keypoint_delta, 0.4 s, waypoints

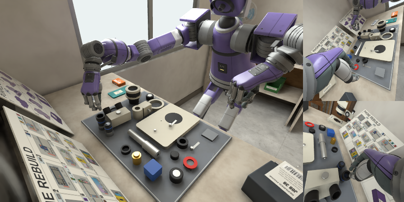R -220 391 555, 0 100 0, -2 0 -100, 4, tips 15 37 125, 24 56 125, 6 56 125, -10 40 66. L 266 298 425, 0 100 0, 100 0 6, 12, tips 15 -28 125, 15 -66 126, 7 -44 74, -10 -40 66. Base. Camera 514, -1 55 83, 100 1 0

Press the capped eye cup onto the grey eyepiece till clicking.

R500497501499500495499500504t500500499i500500500m500500500r500500500 L500500500t500500500i500500500m500500500r500500500 B500500500
